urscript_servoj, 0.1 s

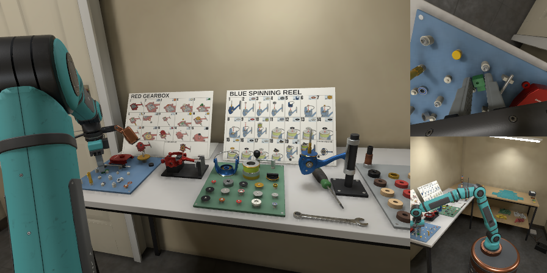R joints -37 21 91 0 68 87, 685 472 23, 0 -1 -100, 76 65 0, 21. Base. Camera -18 -216 430, 89 31 -33, 31 -95 -7
servoj([-0.6482, 0.3639, 1.5863, -0.0042, 1.1913, 1.5188])
rq_move(206)
set_base([0.000, 0.000, 0.0000])

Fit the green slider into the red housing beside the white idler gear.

servoj([-0.6481, 0.3645, 1.5847, -0.0044, 1.1936, 1.5187])
rq_move(213)
